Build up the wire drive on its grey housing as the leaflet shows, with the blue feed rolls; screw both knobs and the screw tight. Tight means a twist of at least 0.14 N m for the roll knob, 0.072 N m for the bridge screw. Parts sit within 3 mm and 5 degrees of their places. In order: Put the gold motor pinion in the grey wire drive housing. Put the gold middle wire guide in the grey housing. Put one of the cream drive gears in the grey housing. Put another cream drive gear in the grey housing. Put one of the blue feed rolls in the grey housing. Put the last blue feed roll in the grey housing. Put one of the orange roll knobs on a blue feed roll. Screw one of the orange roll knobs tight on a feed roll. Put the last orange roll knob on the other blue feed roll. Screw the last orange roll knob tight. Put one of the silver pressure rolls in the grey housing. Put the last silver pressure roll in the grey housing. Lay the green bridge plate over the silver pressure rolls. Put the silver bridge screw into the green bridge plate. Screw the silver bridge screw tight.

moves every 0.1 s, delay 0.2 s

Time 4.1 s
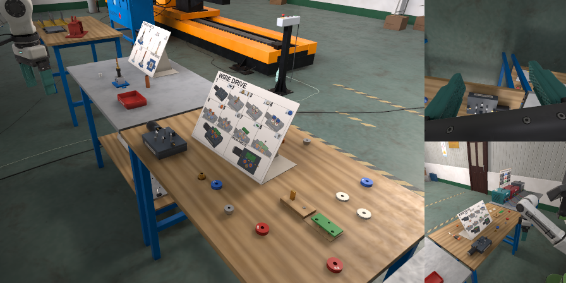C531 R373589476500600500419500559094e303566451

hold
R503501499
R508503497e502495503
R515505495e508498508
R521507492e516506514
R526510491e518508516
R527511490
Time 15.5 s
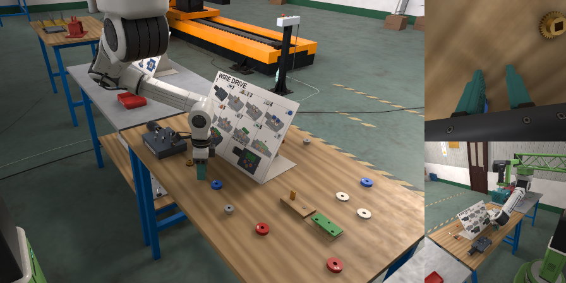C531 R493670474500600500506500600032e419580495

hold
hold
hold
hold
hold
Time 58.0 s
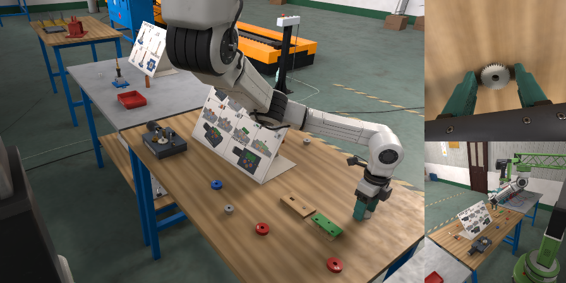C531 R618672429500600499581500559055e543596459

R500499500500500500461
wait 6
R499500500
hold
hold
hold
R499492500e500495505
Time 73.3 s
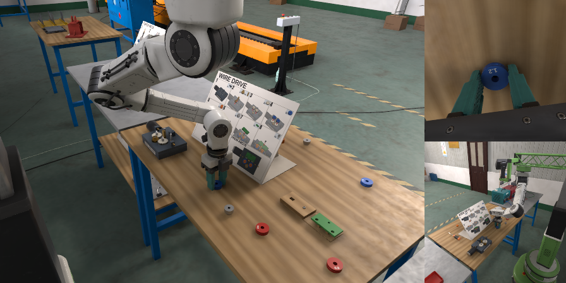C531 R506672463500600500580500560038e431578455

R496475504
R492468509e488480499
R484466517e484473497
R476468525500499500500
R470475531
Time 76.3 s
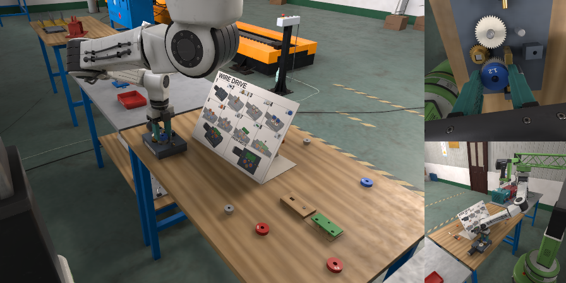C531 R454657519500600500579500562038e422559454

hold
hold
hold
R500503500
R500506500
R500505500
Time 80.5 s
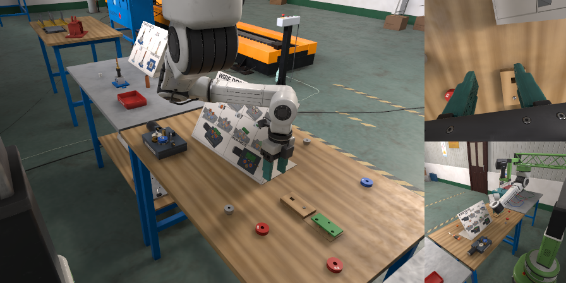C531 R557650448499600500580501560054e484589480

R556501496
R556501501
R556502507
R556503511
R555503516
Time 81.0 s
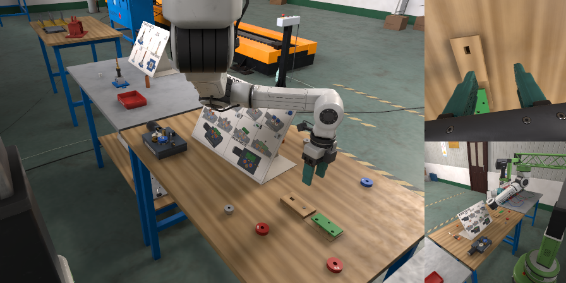C531 R586651445499600500581501559054e513591477

R554504519
R552505523501501499500e544485493
R551506526e543483491
R549507529e541484487
R545508529e540485482
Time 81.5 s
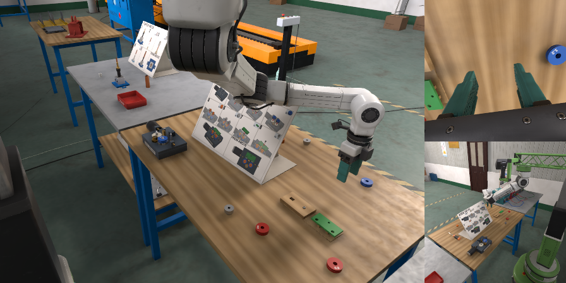C531 R615654454499600500581501559054e538585472

R537510526e536488481
R528513521e530491481
R517514515
R508511509501501498500
R502507505
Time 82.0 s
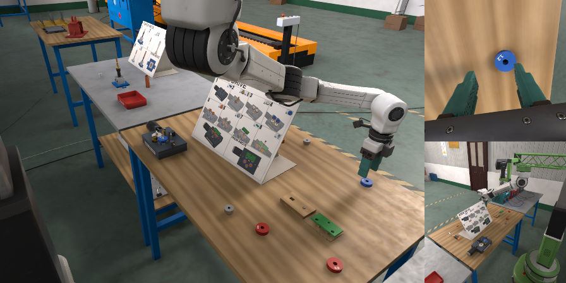C531 R635660465499600499581501559054e556579462

hold
R500499502500500500500
R500499501
hold
R500501500
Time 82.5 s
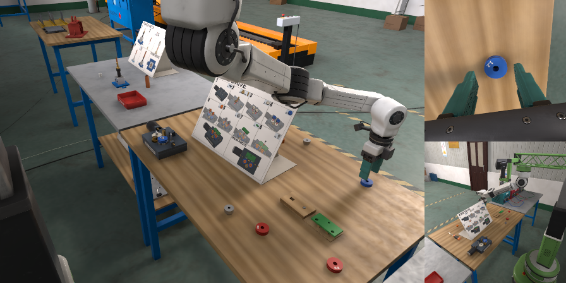C531 R636663467500600500581500558054e557580461

R501507499
R502514498
R501518498
R500517499
R500512500
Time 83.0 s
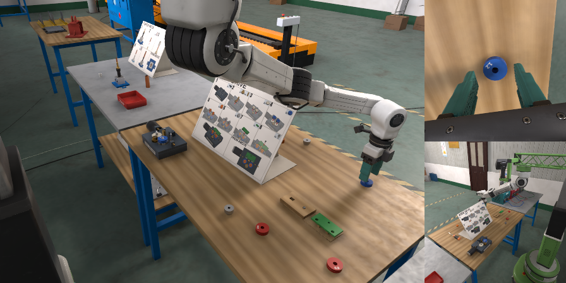C531 R636667466500600500581500558054e559581458

R500507500
hold
hold
hold
R500499500500500500460
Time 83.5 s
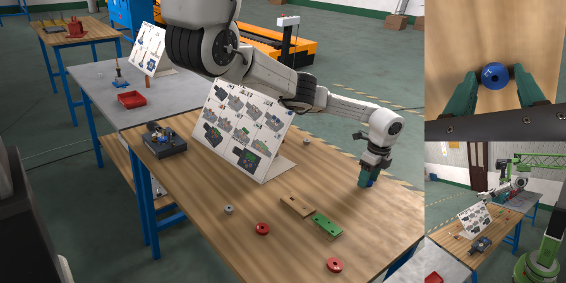C531 R636672466500600500581500558054e560582455

R500499500500500500460
R500499500500500500460
R500500500500500500460
R500500500500500500460
R500500500500500500490
R500500500500500500490
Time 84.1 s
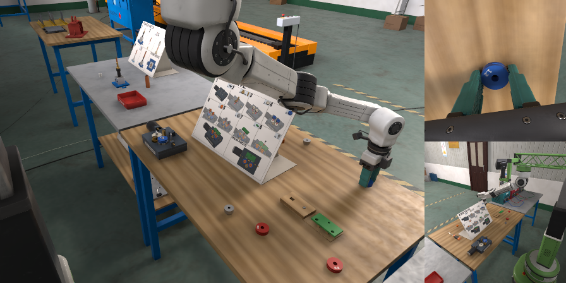C531 R636671466500600500581500558038e560582455

R499500500500500500490
hold
hold
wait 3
R499493499
R496484498
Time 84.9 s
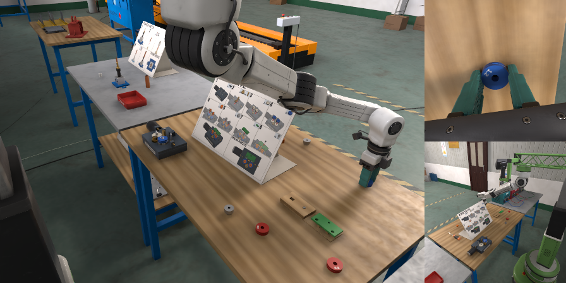C531 R636671466500600500582500558038e560582455

R489476493500501500500
R479473487500501500500
R467474481500501500500e460506530
R458477477e457507527
R452482476e455509522
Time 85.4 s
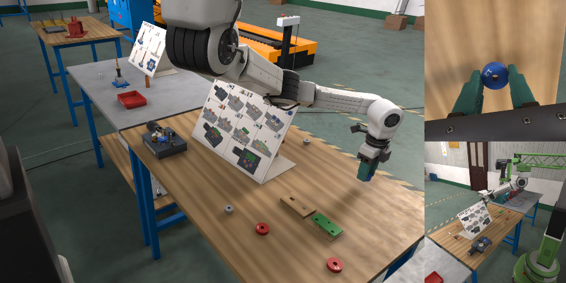C531 R628660461501600501582499557038e547584467

R450485477499501501500e456510517
R448488480e455510514
R446490482499501501500e455509511
R445492485
R444493489500501501500
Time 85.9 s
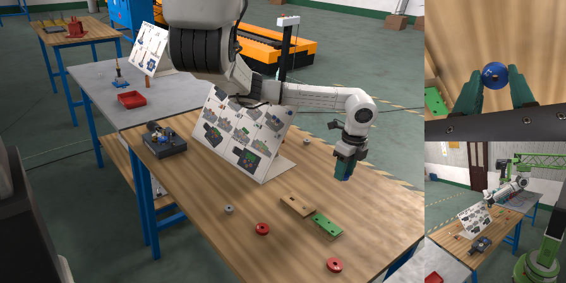C531 R601652450501600500583499556038e522589477

R444494494500501501500
R443495498
R443496502499501501500
R443497506
R444499511
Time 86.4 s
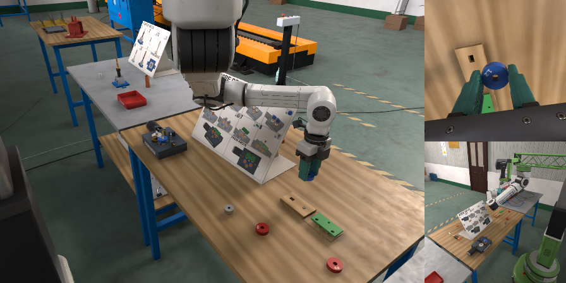C531 R571649448501600500584499554038e494591480

R445499515500501501500
R446499519
R447500522499501501500
R449500525
R451500528500501500500
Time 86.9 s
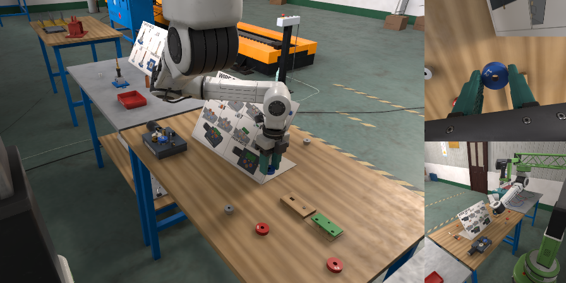C531 R542649457500600500585500553038e462581477

R452499530500501500500
R453499532500501501500
R454499534
R455500535500501500500
R456500536
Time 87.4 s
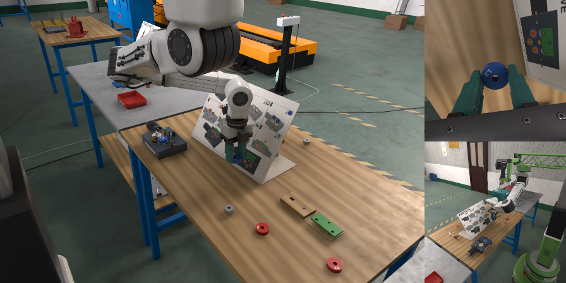C531 R517649474500600500586500552038e438566469

R457499536500501500500
R458499537
R458500537
R458500538500501500500
R458499538
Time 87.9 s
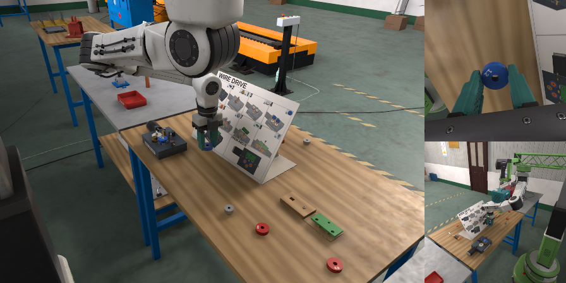C531 R494649493500600500586500551038e426556461

R458499537
R457500536501501500500
R457500536
R457501535500501501500
R456501533
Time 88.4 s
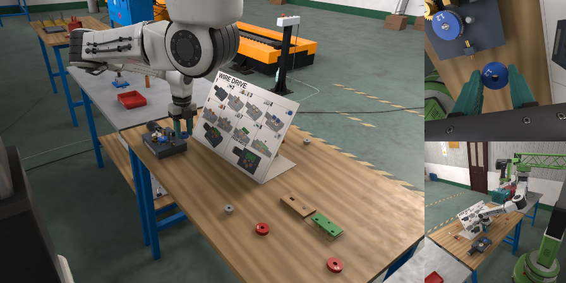C531 R471649514501600500587500549038e423555457

R457501530501501500500
R461501524501501500500
R468502519e503502503
R478503512
R486503507500501500500
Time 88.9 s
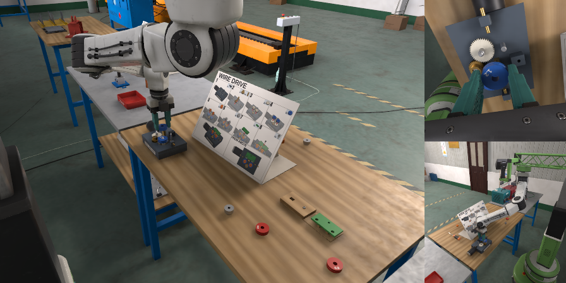C531 R450650529500600500588500548038e424557458

R493502503
hold
hold
hold
R500504499
R500508499
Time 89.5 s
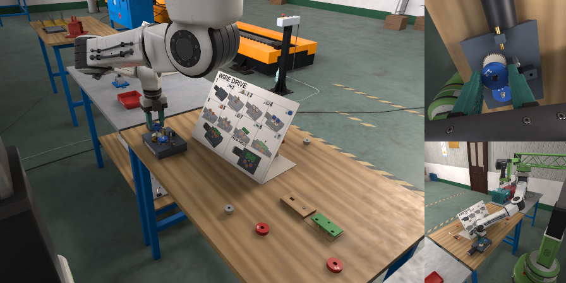C531 R446651531500600500588500547038e425558458

R500511499
R500510500
R500507500
R500504500
R500503500
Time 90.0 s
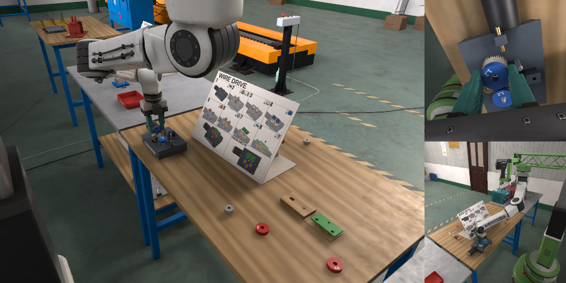C531 R446656530500600500588500547038e426561459

R500503500
hold
hold
hold
R500503500
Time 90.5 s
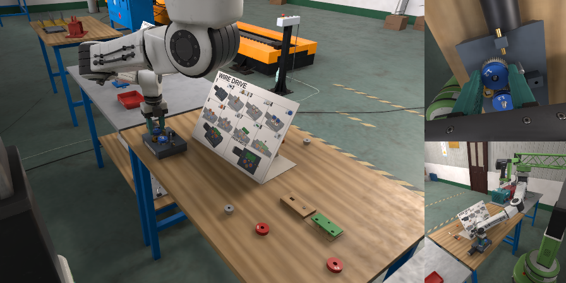C531 R446657531500600500588500547038e427562459

R500506500
R501505500
R501502500500500500515
R500501500500500500504
hold
hold
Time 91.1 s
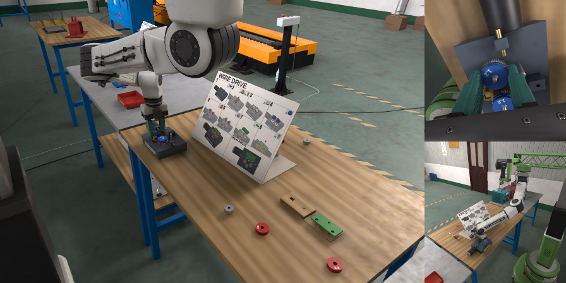C531 R446659531500600500588500547038e427564459

hold
hold
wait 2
R500491500
R500483500500500500497
R500475499e493482500
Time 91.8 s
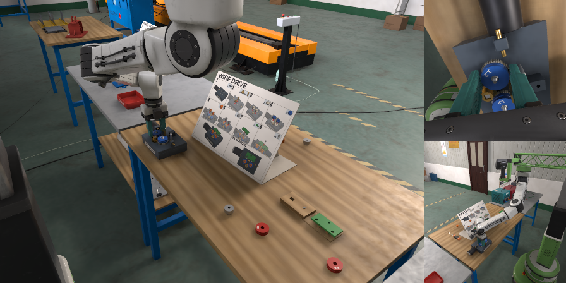C531 R446659531500600500588500547042e427563459

R500471499
R500475500
R500484500
R501492500
hold
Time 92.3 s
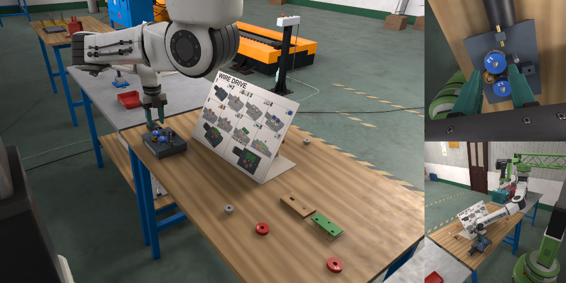C531 R446647530500600500588500547039e424556458

hold
hold
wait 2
B500501504
B501503516
B501507531
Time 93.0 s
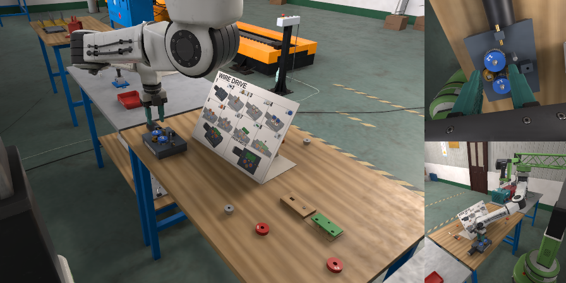C531 R446646531500600500588500548039e423555458

B501510545
B502512556
B503514563
B502514566
B502514564
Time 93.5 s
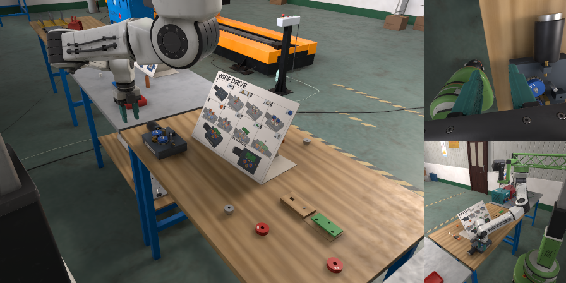C531 R411646536500600500578500563039e402555461

B502512556
B502509545
B501507531
B500504514
hold
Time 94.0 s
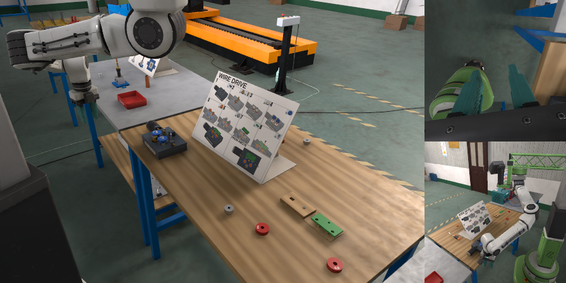C531 R375646535500600500565500576039e381555459

hold
hold
R507500499500499500500 B500500500
R516500497499498499500
R526500496498497499500
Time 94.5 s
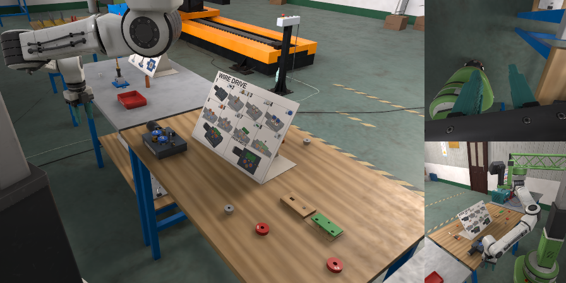C531 R375646535500600500564500577039e380555459

R535499496498497498500
R545499498499497498500e500497502
R551500500499497498500e501497507
R554500503498497498500
R554500506498496497500
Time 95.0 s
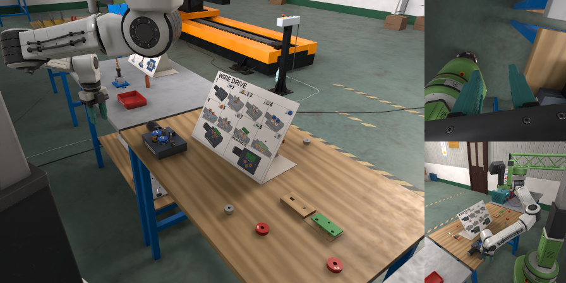C531 R395646533503600498559500581039e380554460

R553499511499496497500
R553500514499497498500
R552500517498497498500e514504533
R552500519498497498500
R550500522499496498500
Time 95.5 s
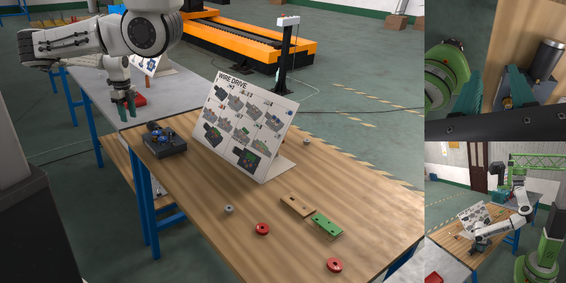C531 R424646539508600495554500584039e385557473

R549500523499496497500
R548500525499497497500e524507535
R548501526499497498500
R547502528500497498500
R547503528500496498500
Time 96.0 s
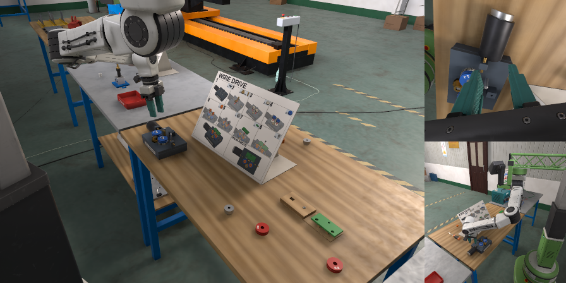C531 R450646552512599493548501587039e398561492

R546503528499496498500e535508533
R546504528499497498500e537507531
R546506528500497497500e539507529
R546509527500496497500
R544511526500496498500
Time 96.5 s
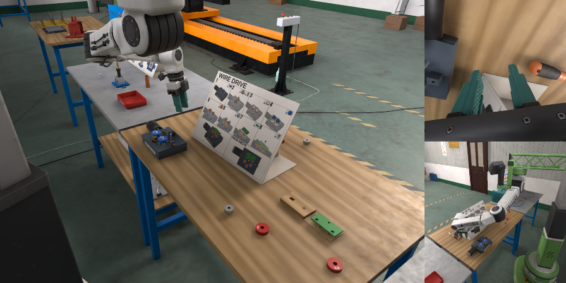C531 R473648565516598492543501590039e413565506

R542515523500497498500
R533518517500497497500
R523521511500497497500
R512519506500497498500
R505514502500498499500
